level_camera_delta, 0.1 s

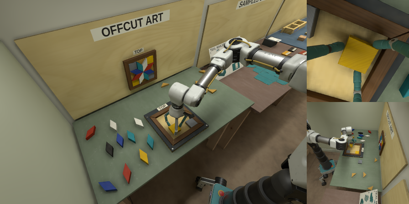R 94 741 476, 0 100 -1, -90 0 -43, 58, tips 0 -33 199, 32 18 200, -32 17 199. Base. Camera 788, -4 73 68, 100 5 0

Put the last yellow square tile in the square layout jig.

R502514500500497500485t500501500i492498499m507498499 B500500500
